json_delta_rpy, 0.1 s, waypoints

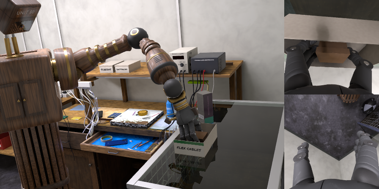R 434 -370 279, 0 0 -100, 0 100 0, 126, tips 0 -75 145, 23 74 147, 0 74 147, -23 74 147. L 538 660 30, 27 27 -92, -70 71 0, 76, tips 0 49 145, 23 -46 147, 0 -44 147, -23 -44 147. Camera 1557 166 561, -93 26 -27, 30 95 -11

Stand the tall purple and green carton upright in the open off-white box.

{"right": {"position": {"x": -0.2, "y": -0.1, "z": 0.3}}, "left": {"position": {"x": -1.0, "y": 0.3, "z": 9.6}, "rotation": {"roll": -0.2, "pitch": -0.2, "yaw": -0.4}, "grip": 0.62, "thumb": {"thumb_x": 0.0, "thumb_y": -0.5, "thumb_z": 0.0}, "index": {"index_x": 0.0, "index_y": -2.0, "index_z": 0.0}, "middle": {"middle_x": 0.0, "middle_y": -2.7, "middle_z": -0.1}, "ring": {"ring_x": 0.0, "ring_y": -2.7, "ring_z": -0.1}}}
